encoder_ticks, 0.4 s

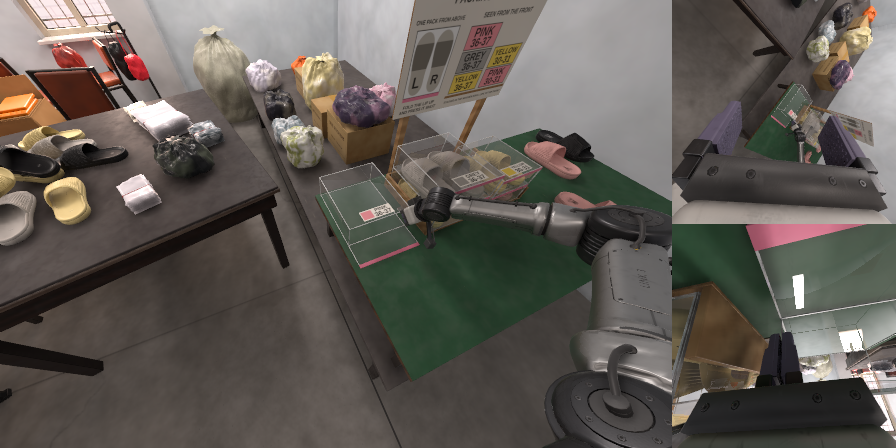R joints 40 80 -63 100 56 -46 45, 491 -542 44, 48 -11 -87, 22 97 0, 2. L joints 129 38 -76 87 104 -91 86, 505 168 654, 55 -33 -76, 30 -77 56, 94. Torso joints 262. Base. Head -36 52. Camera 221 -44 661, 50 -36 -79, -59 -81 0
2506,2953,1332,3181,2680,1520,2561,2,3515,2483,1187,3039,3232,1011,3030,94,262,0,0,2048,1639,2639

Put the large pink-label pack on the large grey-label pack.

2562,3005,1385,3263,2752,1419,2535,0,3515,2483,1187,3038,3232,1011,3030,94,262,0,0,2048,1639,2641
